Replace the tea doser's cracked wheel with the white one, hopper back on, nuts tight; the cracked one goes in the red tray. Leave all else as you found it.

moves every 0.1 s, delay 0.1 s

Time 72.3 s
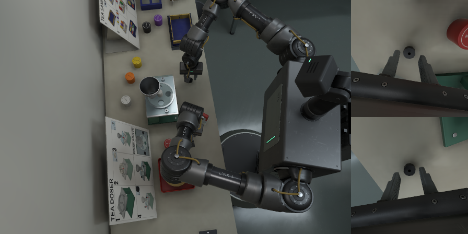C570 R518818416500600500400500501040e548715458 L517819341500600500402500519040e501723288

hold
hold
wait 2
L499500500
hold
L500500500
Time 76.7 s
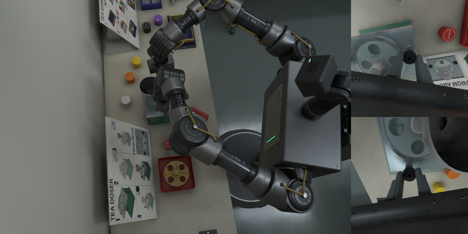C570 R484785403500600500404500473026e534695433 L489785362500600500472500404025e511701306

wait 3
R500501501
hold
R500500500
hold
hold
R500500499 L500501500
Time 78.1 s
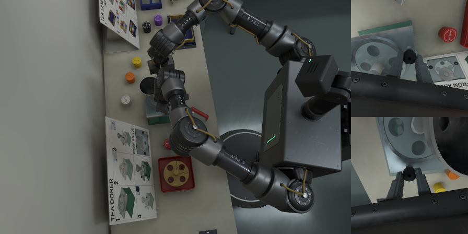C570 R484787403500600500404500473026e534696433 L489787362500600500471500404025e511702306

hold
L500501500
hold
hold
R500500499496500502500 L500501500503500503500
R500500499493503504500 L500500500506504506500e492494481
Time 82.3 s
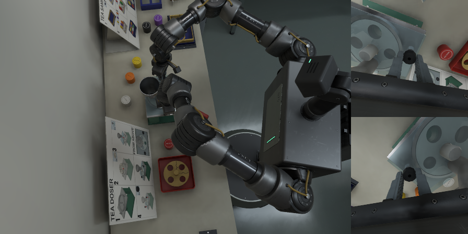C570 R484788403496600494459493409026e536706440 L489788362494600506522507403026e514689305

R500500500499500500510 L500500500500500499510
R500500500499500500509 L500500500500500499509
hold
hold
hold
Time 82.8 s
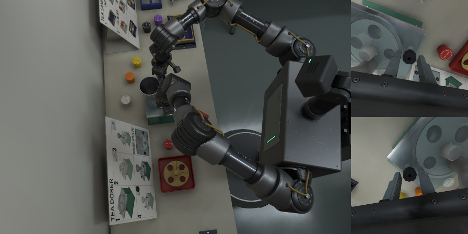C570 R484788403496600493459492409035e536706441 L489788362495600505523506403035e514690305

hold
R500499499501488501500e500494498 L500500500501488499500
R500500499501466503500 L500500500502467498500
R500499499502450504500 L500500500503451498500
R501500500502445503500e501489497 L500500500503444497500
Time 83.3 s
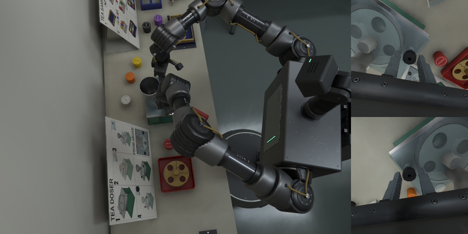C570 R484788403496600493489492401035e536704440 L489788362495600506550508414035e513691304

R500499500502444504500 L500500500503443497500
R500500500502443504500 L500500500503444497500
R500500500503444504500e500488495 L500500500503445497500
R501500500503444504500 L500500500503443497500
R500499500502443504500 L500499500503443497500
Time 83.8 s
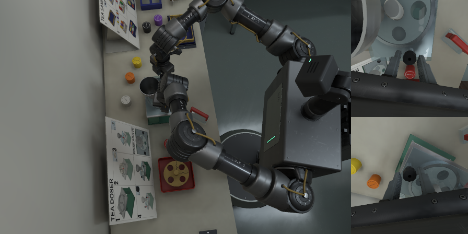C570 R484788403496600493583499445035e536698438 L489788362494600506600505507035e509700301

R500500500502443504500e501488494 L500500500503444496500e498508499
R500500500502444504500 L500500500503444496500e499504500
R501499500502444504500e500494497 L501500500503444497500e500501500
R500499500502444504500 L501500500503443497500e500499500
R500500500503444504500e500501500 L500500500503443497500
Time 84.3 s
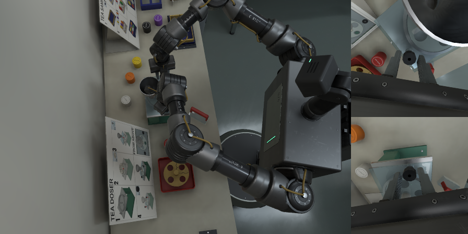C570 R484788403496600493595506532035e537693436 L489788362495600506556498583035e508702301

R500500500503443504500 L500499500503443497500e500500500
R500500500502444504500e500502501 L500500499503444497500e501498501
R500499500502443504500 L500499500503444497500e501498502
R501500500502444504500e500502501 L501500500503444496500e500500501
R500500500502443504500e500502501 L500500500503443496500e499501500
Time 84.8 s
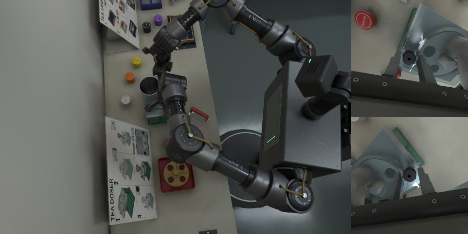C570 R484788403496600493523507597035e537693436 L489788362494600506460492591035e508702301

R500500499502444504500e500503502 L500500499503444497500e500500500
R500500500502443504500e500500500 L500500500503443497500e501498501
R500500500502443504500e500500500 L500500500503443497500e500499501
R500499500502444504500e500499500 L501499500503444496500e500499501
R500500500502444504500e500500500 L501500500503444496500e500500500
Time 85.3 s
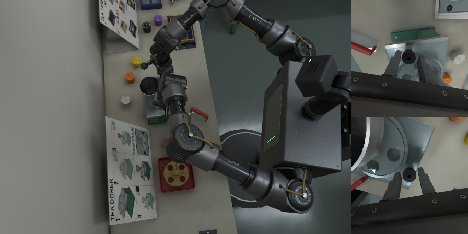C570 R484788403496600493430502571035e537693436 L489788362494600506401494514035e508702301

R500500500503443504500e500502501 L500500499503443497500e500501500
R500500500503444504500 L500500500503444497500e500500500
R501500500502444504500 L500500500503444497500
R501499499502444504500 L500500500503444497500e498508499
R500499499502456503500 L500500499502456497500
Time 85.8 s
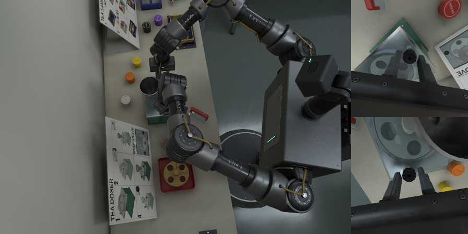C570 R484788403496600493402494479035e537692435 L489788362494600506435501424035e508703301

R500499500501477501500 L500500499501477498500
R500500500
hold
hold
hold
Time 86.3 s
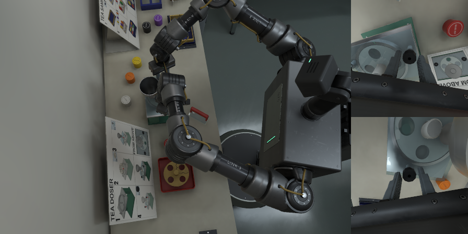C570 R484788403496600493413493451035e537690434 L489788362495600506461503408035e507705301

hold
hold
hold
hold
R501500499500500500479 L500499500500500500479
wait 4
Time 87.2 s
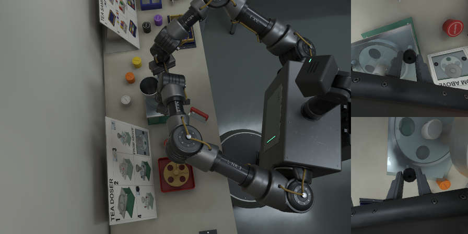C570 R484788402496600493413493451026e537690434 L489788362495600505461503408026e507705301

hold
R500499500500512500500 L500500500500512501500
R500499500499534498500 L500500500499535502500
R500499500498550497500 L500500500497552503500e504487502
R500500500497556496500 L500500500497557504500
R500500500497557496500 L500500500496558505500
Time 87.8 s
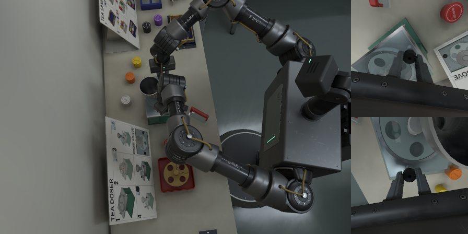C570 R484788402496600494401495489026e537692435 L489788362496600507427501432026e508702301

R500500500497557496500 L500500499496559505500e508482506
R501500500498557496500 L500500499496559505500
R501500500497558496500 L499500499497558506500
R501500500497557495500 L499500499497558506500
R502500500496557495500 L499500499497558506500
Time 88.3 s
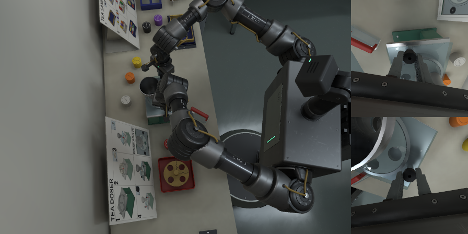C570 R484788402495600494439501579026e536699439 L490788362497600506404495529026e511695303

R502500499496557495500 L499500500497558506500e505492504
R502500499496557495500e500502501 L499500500498558506500e502496501
R502500499496557495500 L499500500498559505500e500499499
R502500499496557495500e501498501 L499500500498559505500e499501499
R502500498495557496500 L498500500498559504500
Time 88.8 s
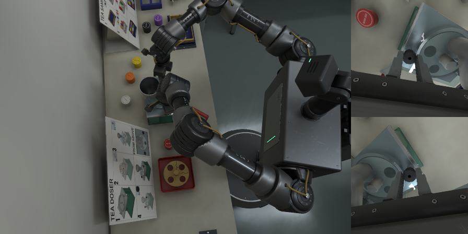C570 R484788403495600495535506593026e536702439 L490788362496600505477494597026e513691305

R502500498496557496500e501499502 L499500500498558504500e500499499
R501500498496557496500 L499500500498558504500e499501499
R501500498496556496500e501498501 L499500501498558504500e499502500
R501500498496556497500e501499502 L499500501497558504500e501500501
R501500498497557496500e501500501 L499500501497558505500e501500501
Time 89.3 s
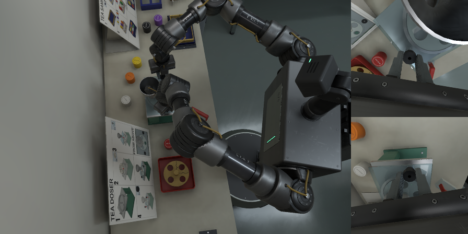C570 R484788403496600494598505518026e536702439 L490788362496600506573499568026e513691304

R501500498497557496500e500500500 L499500501497558505500e500501501
R500500498497557496500e499499499 L499500501497558505500e501500501
R500500498497556496500e499499499 L499499501497558505500e501500502
R500500498496557495500 L499500501497559505500e501499501
R500500498496557495500e499500499 L500500501498559505500e500499500
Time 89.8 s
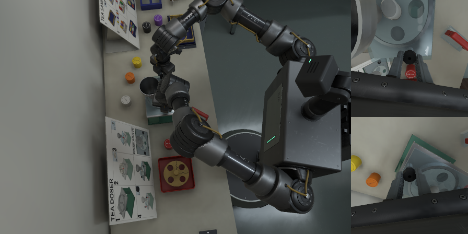C570 R484788403495600494567499426026e536702440 L489788362496600505596505472026e513692304

R500500498496558496500 L500500501498559505500
R500500498496558496500 L500500501498559505500
R500500499495557496500e500511504 L500500501498558504500
R500500499495544497500 L500500501499546503500
R499500499497523499500 L500500500500524502500
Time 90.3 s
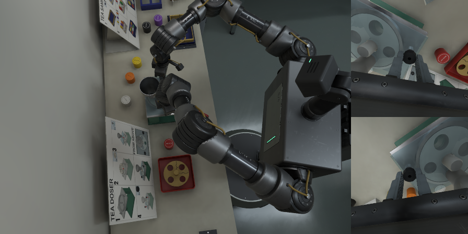C570 R484788403496600495472494404026e536705440 L489788362495600505523506403026e515688306

R499500499498507500500 L500499500500507501500
hold
hold
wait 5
R500500499498500501510 L501499501501500500510
R500500499498500501509 L501499501501500500509
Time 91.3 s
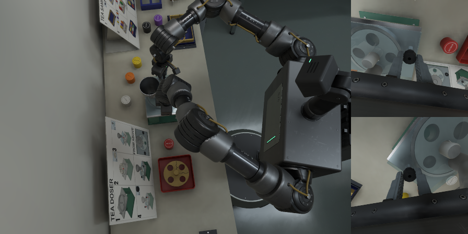C570 R484788403497600495452494412026e535705440 L489788362495600505502505400026e516687307

L500499500
hold
hold
hold
R500500500500488501500 L500500500500489500500
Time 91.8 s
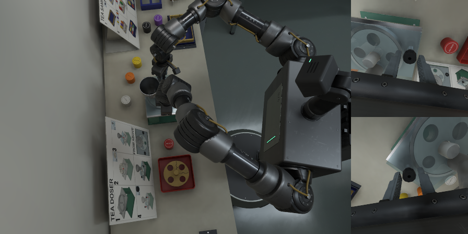C570 R484788402496600493452492412035e536706441 L489788362495600506502506400035e516686307

R500500500501466502500 L501500500501470499500
R500500500502450503500e500489496 L501500500502456498500
R500499500502445504500 L500500500503451497500
R500499500503443504500 L500500499503450497500
R500500500503443504500e500488495 L500500499503450497500
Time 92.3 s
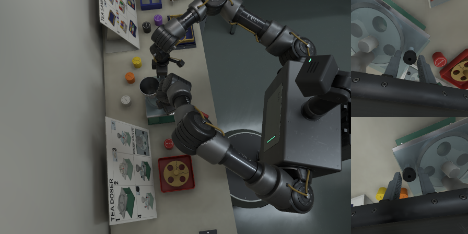C570 R484788402496600493511493401035e536703440 L489788362494600505553508415035e514690305

R500500499502444504500 L500500500503450497500
R500499500502444504500 L500500500503450497500
R501500500502444504500e501488495 L500500500502450497500
R500500500502444504500 L500500500502451497500
R500499500502444504500 L501500500502451497500
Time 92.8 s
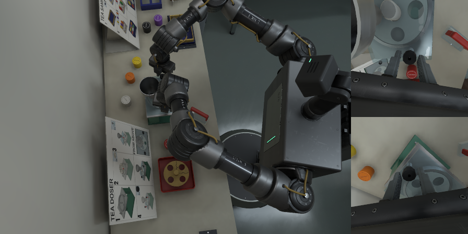C570 R484788402496600493590500457035e536697438 L489788362495600506599506489035e510696302

R500499500503443504500 L500500500503450498500
R500500500503444504500e500495497 L500500500503450498500
R500500500502444504500e500501500 L500500499503450497500e498505499
R500500500502445504500 L501500500502451497500e500502501
R501500500502444504500e500502501 L500500500502451497500e500500501
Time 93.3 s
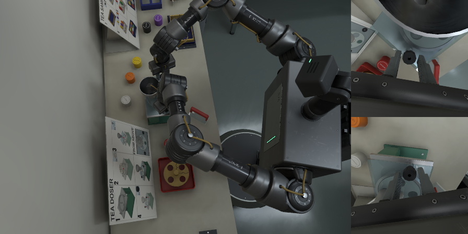C570 R484788402496600493584507553035e537693436 L489788362495600506571499571035e508702301

R501499500502444504500 L501500501503450497500e501497501
R500500500502443504500e499504501 L500500499503449497500
R499499500503443504500 L500499500503450497500e500500500
R500500499502443504500e500502501 L500500500502450497500e500501501
R500500500502444504500 L500500500502450497500e501499502
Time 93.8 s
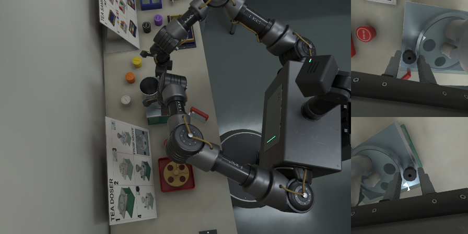C570 R484788403496600493500507600035e537693436 L489788362495600506489493599035e508702301

R501500500502444504500e500502501 L501500500503450497500e499501500
R501500500503443504500e500502501 L500500500503449497500e500499500
R500500499502444504500e500503501 L500500499502450497500e500499500
R500500500502444504500e500500500 L500500499502451497500e501499501
R500500500502444504500e500500500 L501500500503451497500e500500500
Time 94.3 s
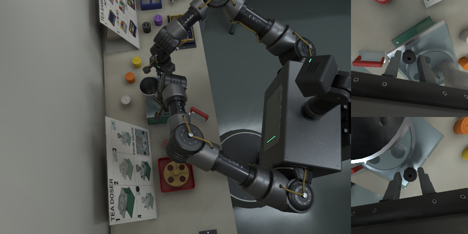C570 R484788402496600493415500553035e537694436 L489788362495600506415492553035e508702301

R500499500502443504500e500499500 L500499501503450497500e500501500
R500499500502444504500e500500500 L500499500503449497500e500499500
R500500500502456503500 L500500500502461498500
R500500500501477501500 L500500500501480499500
hold
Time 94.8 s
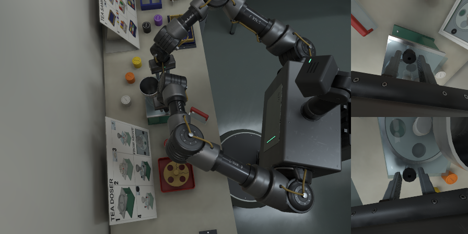C570 R484788402496600493408493462035e537693436 L489788362494600506404496472035e508702301

L500500499
hold
R501500500500500500479 L500500500500500500479
hold
R500500500
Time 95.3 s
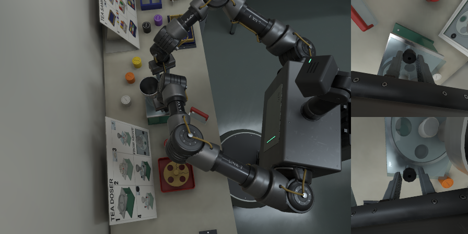C570 R484788402496600493410494457031e537693436 L489788362495600506406497467026e508703301

hold
R500500500500504500500 L500500499500503500500
R500500500500523499500 L500500499499520501500e503490502
R500500500499543497500 L500500499498539503500
R500500500498554497500 L500500499497550504500
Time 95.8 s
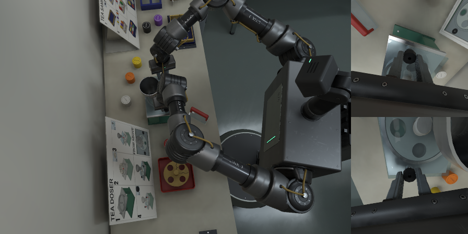C570 R484788402496600494403495476026e537693436 L489788362496600507401497485026e508701301

R500500500497556496500 L500500499496552505500
R500500500497557496500 L500500500496552505500
R501500500498556496500 L500500500497551505500
R501500500498556496500 L499500500498552505500e508483504
R501500500497556495500 L499499500498552505500
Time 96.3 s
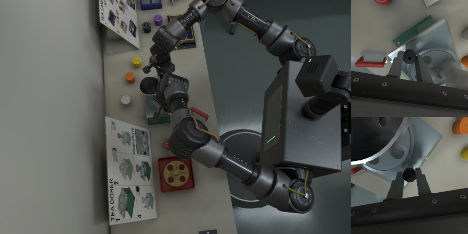C570 R484788402495600494428500569026e536700439 L490788362496600505428494569026e511695303

R501500500496557495500e499505501 L499499500498552505500e504492502
R502500499496556495500e500501501 L499499500498551505500e500499499
R502500499496557495500e500502501 L499499500499551504500e498500497
R502500499496556496500e500501501 L499499500499551503500e499499497
R502500499496556496500e501501502 L499499500498552503500e499500499
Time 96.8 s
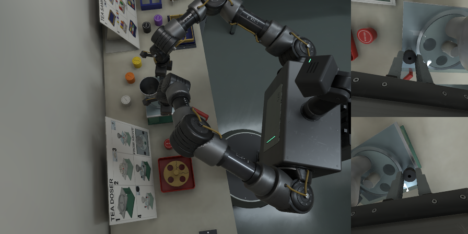C570 R484788403496600495530506595026e536702439 L490788362496600505521496598026e513691304

R502500498495556496500e501499501 L499499500498552504500e499501500
R501500498495557496500 L499499501498552504500e500500500
R501500498496557496500e501500502 L499500501498552504500e501500501
R501500498496557496500 L499500501497552504500e501500502
R501500498497557497500e501498501 L499500501497552504500e501501502
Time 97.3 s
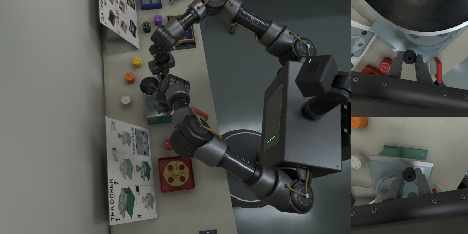C570 R484788403496600494597505525026e536702439 L490788362496600506591501541025e512692304

R501500498497556496500 L500500501497551504500e501500501
R501500498497556496500e500499500 L500500501498551505500e502498502
R500500498497556496500e500500500 L500500501498551505500e501499501
R500500498497556496500e499501500 L500500501498551505500e500501500
R500500498496556496500e499500500 L500500501498551504500e501499501
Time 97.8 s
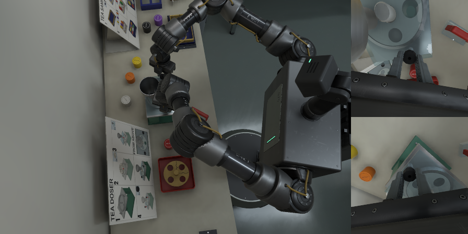C570 R484788403495600494580500439026e536702440 L489788362496600505592506462026e513692304

R500500498496556496500e500500500 L500500501498552504500e500499500
R500500498496556495500e500500500 L500500501498552504500
R500500499496556495500 L500500501498551504500
R500500499495556496500e500508503 L500500501498551504500
R500500499495553497500 L500500501499548503500
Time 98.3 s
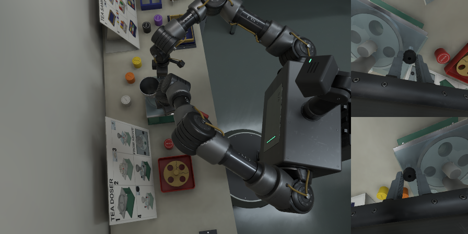C570 R484788403496600495491495401026e536703439 L489788362495600505524506403026e514690306

R500500499496534498500 L500500500499531502500
hold
R500500499498502500500 L500500500500502501500
hold
hold
R500500499498500501510 L500500500500500500510
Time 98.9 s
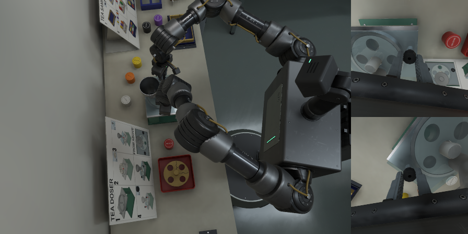C570 R484788403497600494453493412026e536705440 L489788362495600506488505401026e516687307

R500500499498500501509 L500500500500500500509
hold
R500500500
hold
R500500500500500500500 L500499500
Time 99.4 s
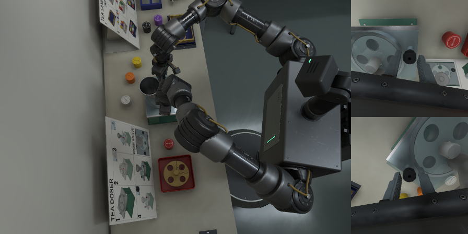C570 R484789402496600493453492412035e536705441 L489788362495600506487505401035e516687307

R500500500501487501500 L500499500501487499500
R500500500501465502500 L500499500502465498500
R500499499502449503500e501490498 L501500500503449497500
R500499499502443504500 L501501500503443497500
R500499500502442504500e501486496 L500500499503442497500
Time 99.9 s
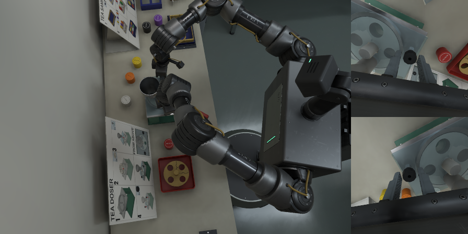C570 R484788402496600493503493400035e536704440 L489788362495600506539507408035e514689305

R500500500502442504500 L500500499503442497500
R500500500503442504500 L500500500503442497500
R500500500503441504500e501486494 L500500500503441497500
R500499500502441504500 L500500500503441497500
R500499500502441504500 L500500500503441496500
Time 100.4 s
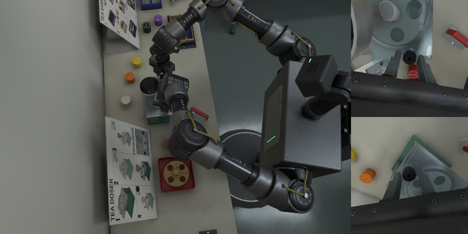C570 R484788402497600493592501462035e536696437 L489788362494600505600506498035e509698302

R501500500502442504500 L500500500503442496500
R501500500502442504500e500495498 L500500500503442497500e498508498
R500500500502441504500e500500500 L500500500503441497500e499503499
R500500500502441504500 L501500500503442497500e500500500
R500500500502442505500e500502501 L501500500503442497500e500500500
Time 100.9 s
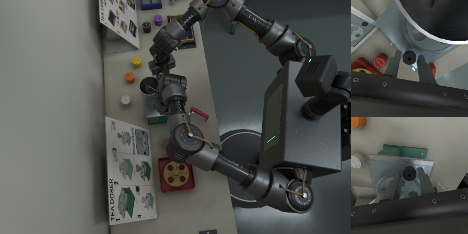C570 R484789402497600493585506552035e536694436 L489788362495600506560498580035e508702301

R500499500502442505500 L500500500503442497500e500500500
R500500500503442504500e500502502 L500500500503442497500e500500500
R500499500503441504500e500502501 L500500500503441496500e500499500
R500500499502442504500 L500500500503442496500e500501500
R500500500502442504500e501499500 L500499500503441497500e500500500
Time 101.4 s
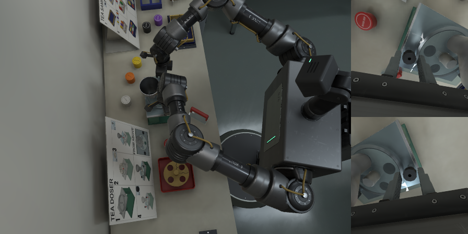C570 R484789402496600493497506600035e536694436 L489788362495600506461493592035e508702301

R500500500502442504500e500501501 L501499500503442497500e501498500
R501500500502441504500e500504502 L501500499503441497500e499500500
R500500500502441504500 L500500500503441496500e500500500
R500500500502442504500e500500500 L500500500503442496500e500500500
R500499500502454503500 L500500500502454497500e501498501
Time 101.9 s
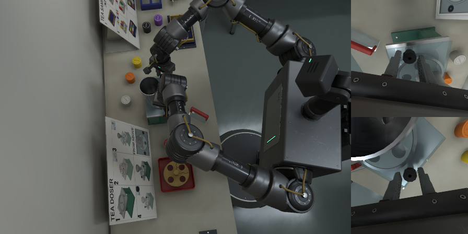C570 R484789403496600493412500548035e537693436 L489788362495600506401494512035e508702301

R501500500501476502500e500503502 L501500500501476499500
hold
R500500500
hold
hold
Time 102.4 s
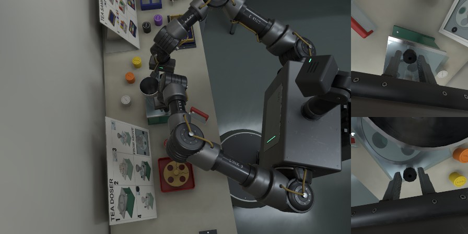C570 R484789403496600493402497518035e537694436 L490788362494600505402496481035e508702301

hold
L500500499
hold
hold
hold
R500500500500500500479 L500500500500500500479
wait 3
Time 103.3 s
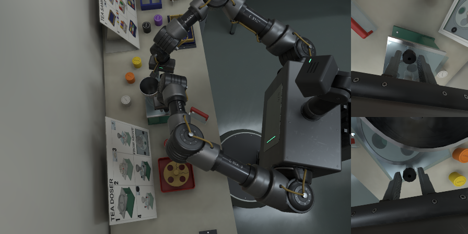C570 R484788403496600493402497518028e537694436 L489788362495600506402496481035e508702301

hold
hold
R501500500500511499500 L500500500500512501500
R501500500499532498500 L500500500499532502500
R501500500498548496500 L500500500498548503500
